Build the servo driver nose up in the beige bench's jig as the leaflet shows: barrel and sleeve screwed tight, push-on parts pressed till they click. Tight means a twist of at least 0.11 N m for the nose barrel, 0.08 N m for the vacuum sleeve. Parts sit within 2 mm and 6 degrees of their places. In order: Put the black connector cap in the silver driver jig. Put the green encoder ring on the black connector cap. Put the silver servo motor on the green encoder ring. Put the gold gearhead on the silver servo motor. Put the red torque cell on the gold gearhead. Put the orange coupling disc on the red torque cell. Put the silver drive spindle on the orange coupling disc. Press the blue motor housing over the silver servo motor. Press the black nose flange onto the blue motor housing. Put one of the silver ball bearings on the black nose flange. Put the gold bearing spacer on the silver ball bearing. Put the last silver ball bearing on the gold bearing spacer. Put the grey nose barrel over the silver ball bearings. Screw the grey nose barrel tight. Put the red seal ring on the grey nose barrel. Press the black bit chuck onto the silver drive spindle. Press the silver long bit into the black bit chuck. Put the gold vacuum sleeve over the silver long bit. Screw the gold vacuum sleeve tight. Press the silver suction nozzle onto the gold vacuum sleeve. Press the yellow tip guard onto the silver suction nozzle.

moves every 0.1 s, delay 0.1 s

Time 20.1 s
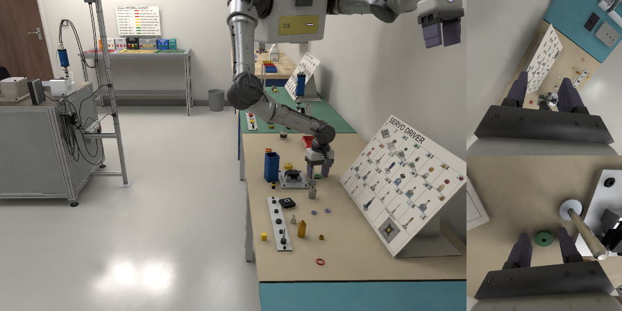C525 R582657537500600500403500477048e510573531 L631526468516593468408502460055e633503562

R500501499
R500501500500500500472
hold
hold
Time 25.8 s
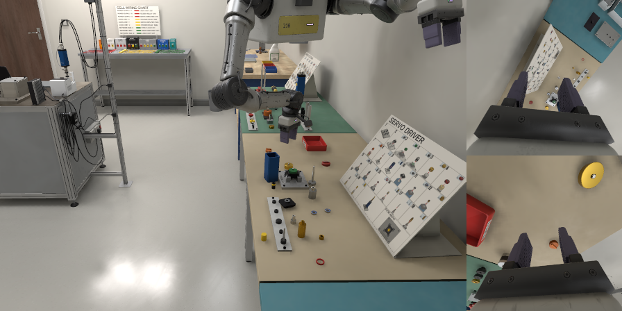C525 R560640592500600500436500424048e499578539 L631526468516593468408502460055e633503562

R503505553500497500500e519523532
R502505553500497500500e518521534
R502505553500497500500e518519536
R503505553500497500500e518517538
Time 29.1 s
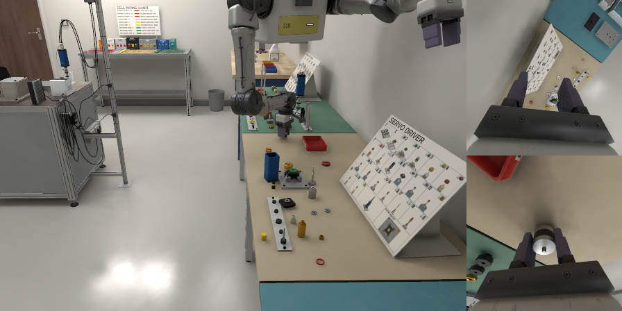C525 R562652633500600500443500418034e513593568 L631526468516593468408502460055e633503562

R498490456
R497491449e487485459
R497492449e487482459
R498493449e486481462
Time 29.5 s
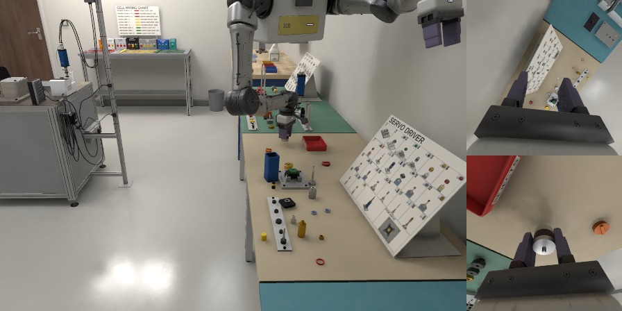C525 R561648612500600500442500418034e507587552 L631526468516593468408502460055e633503562

R497493449e484480465
R497492448e484478466
R498492448e485477468
R498493448e485476471
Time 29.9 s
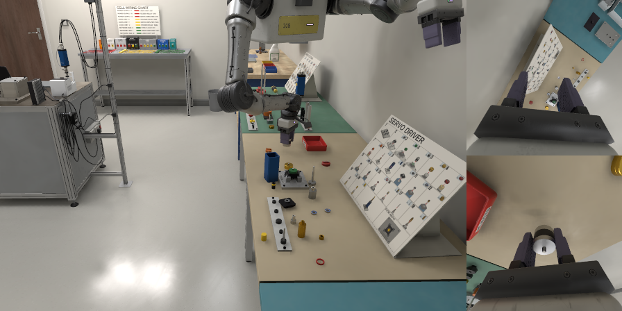C525 R560644589500600500443500418034e501577537 L631526468516593468408502460055e633503562

R497493449e485475473
R497492449
R497492448
R497492449
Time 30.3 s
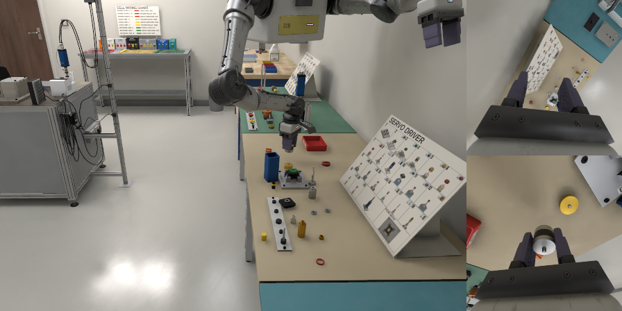C525 R559641567500600500443500418034e494566526 L631526468516593468408502460055e633503562

R497492449
R498492448e490475482
R498493449e492476484
R497494452e493479487
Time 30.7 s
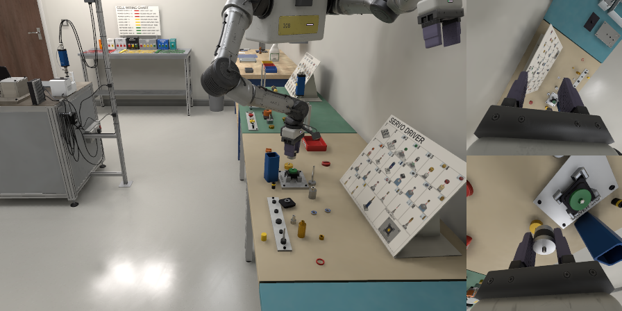C525 R558638544500600500443500418034e489556519 L631526468516593468408502460055e633503562

R497496458
R498501471
R500504484
R500503494
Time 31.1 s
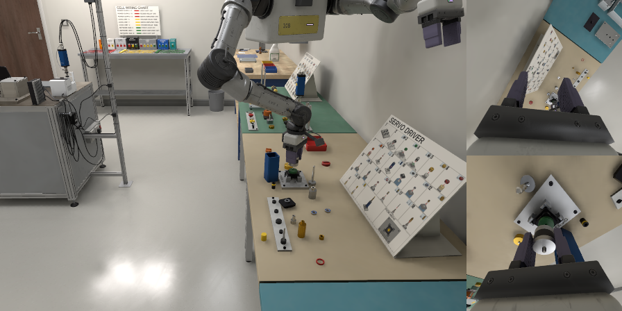C525 R557638530500600500443500418034e487551516 L631526468516593468408502460055e633503562

hold
hold
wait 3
R500500501
hold
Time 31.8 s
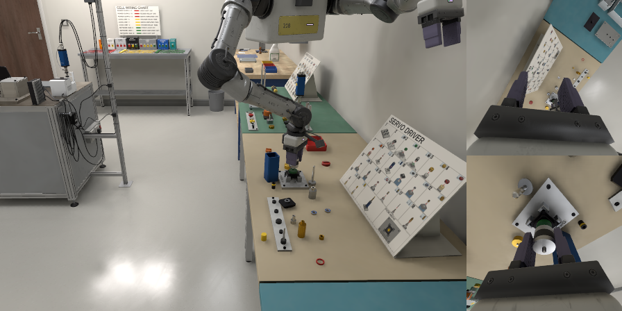C525 R557638530500600500442500418034e487551516 L631526468516593468408502460055e633503562

R500500501
hold
hold
R500501500
R500504500
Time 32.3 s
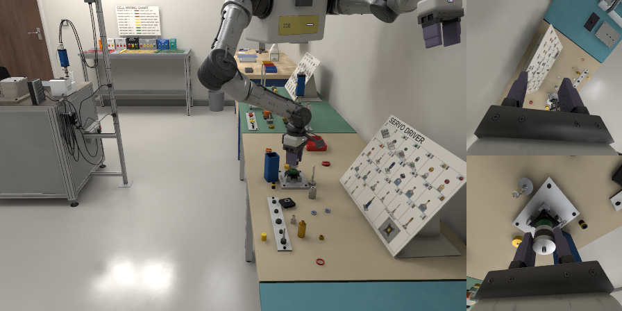C525 R557639530500600500443500418034e488552516 L631526468516593468408502460055e633503562

R499507500
R500508500
R500506500
R500504501
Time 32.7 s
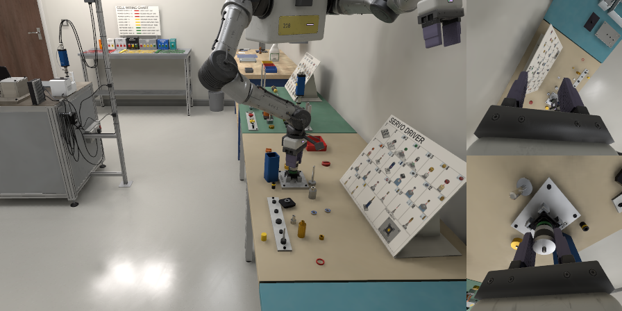C525 R557642530500600500442500418034e488553517 L631526468516593468408502460055e633503562

hold
hold
R499501501501500500513
hold
hold
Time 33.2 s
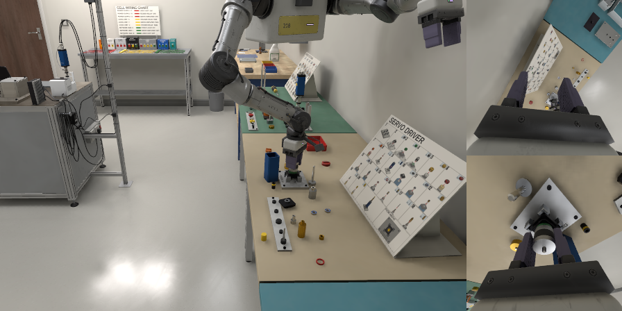C525 R557642530500600500442500418034e488553517 L631526468516593468408502460055e633503562

R500500501500500500500
hold
hold
hold
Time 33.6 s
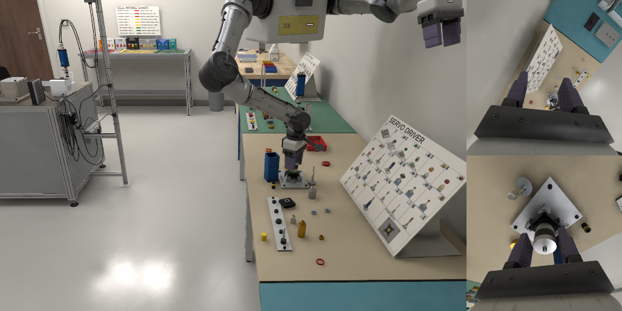C525 R557643531500600500442500418047e488553517 L631526468516593468408502460055e633503562

hold
R500490499
R500478500500500500503
R500464503
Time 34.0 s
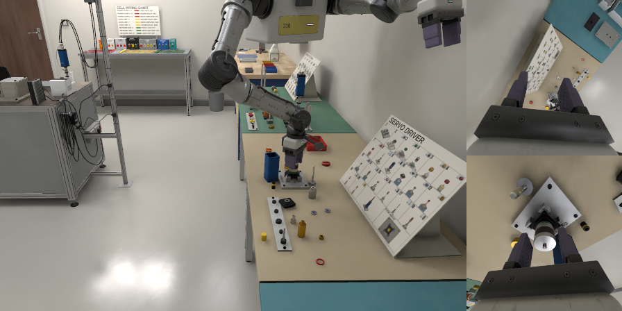C525 R557638530500600500443500418047e487551516 L631526468516593468408502460055e633503562

R500460509e492483492
R500481523
R501509537
R502527545
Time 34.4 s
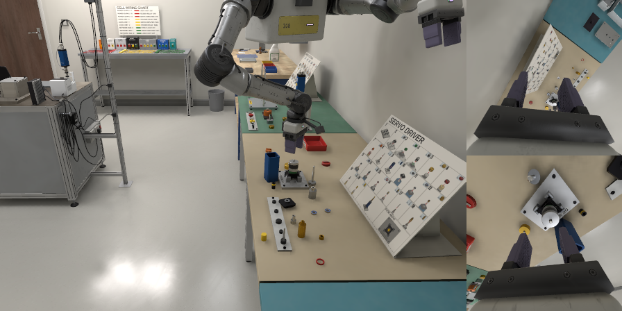C525 R557630540500600500442500418050e486551516 L631526468516593468408502460055e633503562

R501534542
R500536534
R501534527e512522515
R501527516
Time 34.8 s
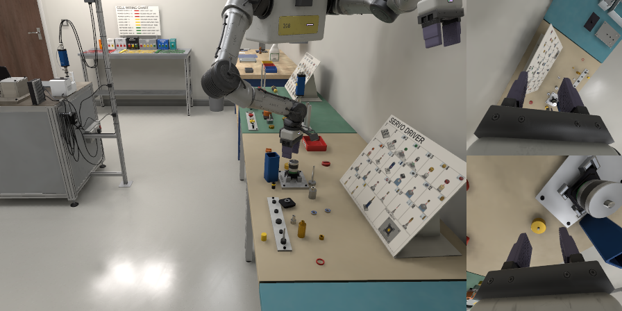C525 R557645555500600500442500418050e491563523 L631526468516593468408502460055e633503562

R500517505
R499508501
hold
R500500500
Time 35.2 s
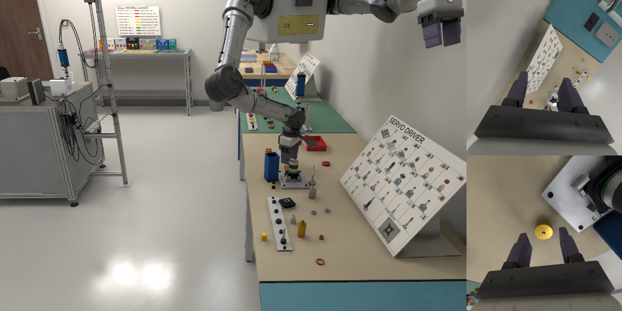C525 R557650557500600500442500418050e493565525 L631526468516593468408502460055e633503562

hold
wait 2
R500504500
R500509501
R500513501
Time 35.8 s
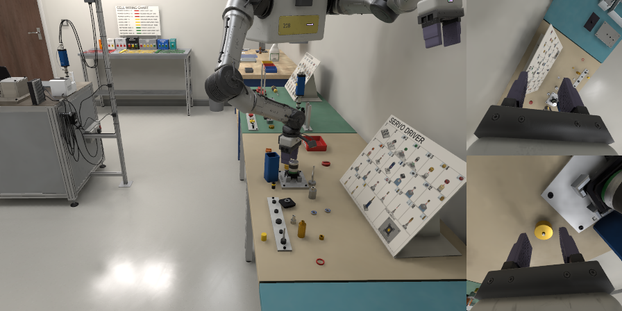C525 R557651557500600500442500418050e493566526 L631526468516593468408502460055e633503562

R501515501
R500513500
R500508500
hold
